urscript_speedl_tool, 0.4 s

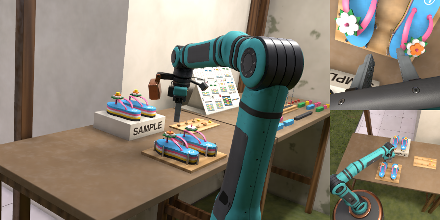R 87 385 1432, -1 100 0, -7 0 -100, 39. Camera 526, 3 25 97, 99 -11 0

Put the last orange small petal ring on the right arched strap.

speedl(in_tool([0.052, -0.224, 0.032, 0.00, 0.01, 0.69]), a=5)
rq_move(157)
